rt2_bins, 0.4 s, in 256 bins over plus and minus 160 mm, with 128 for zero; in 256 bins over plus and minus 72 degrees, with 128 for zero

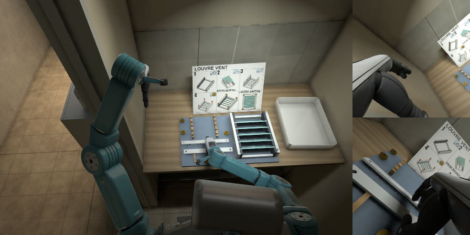R 558 -53 39, 19 0 -98, 98 -5 19, 20, tips 16 22 106, 17 70 107, 6 44 74. L 515 207 603, 0 0 -100, -100 0 0, 96, tips 15 12 123, 21 -106 124, 4 -106 125. Base. Camera -37 119 1216, 57 -1 -82, -7 -100 -4

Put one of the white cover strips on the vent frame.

0 125 128 119 128 145 128 195 128 128 128 128 128 128 128 128 128 128 128 128 128 128 128 0 128 128 128 128 128 128 128 128 128 128 128 128
